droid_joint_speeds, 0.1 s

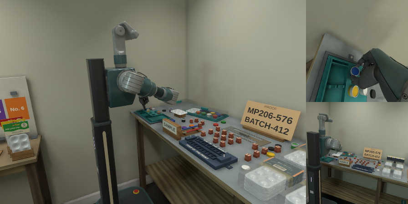R joints 65 -16 -93 95 31 -77 40, 331 336 37, 25 -10 -96, 37 93 0, 12, tips 15 28 124, 15 67 125, 6 44 71, -10 40 63, -21 39 57. Torso joints 640. Base. Camera -270 -1091 488, 42 87 -25, 90 -44 -4

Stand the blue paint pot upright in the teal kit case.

[0.04, 0.00, 0.28, 0.04, 0.23, -0.13, 0.01, 1.00, 0.000, 0.000, 0.000, 0.000, 0.000, 0.000, 0.000, 0.000, -0.009, 0.000, 0.000, 0.000, 0.000, 0.000, 0.000, -0.001, 0.000, 0.000, 0.00]
